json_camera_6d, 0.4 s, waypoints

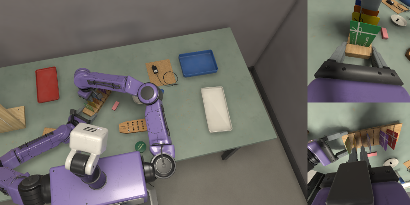R -328 -25 1454, -2 41 91, 47 -80 37, 13. L -354 54 1521, 39 -48 78, 88 43 -18, 70. Base. Camera 1438, 2 -41 -91
{"right": {"position": [-0.328, -0.025, 1.454], "rotation": [-0.883, -0.436, 0.174, 0.469, -0.801, 0.372], "gripper": 0.013}, "left": {"position": [-0.354, 0.054, 1.521], "rotation": [0.254, -0.761, -0.597, 0.883, 0.434, -0.177], "gripper": 0.070}, "base": [0.000, 0.000, 0.000]}

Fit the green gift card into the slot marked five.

{"right": {"position": [-0.347, 0.015, 1.460], "rotation": [-0.884, -0.431, 0.182, 0.467, -0.802, 0.373], "gripper": 0.013}, "left": {"position": [-0.354, 0.054, 1.520], "rotation": [0.259, -0.749, -0.610, 0.879, 0.444, -0.172], "gripper": 0.058}, "base": [0.000, 0.000, 0.000]}
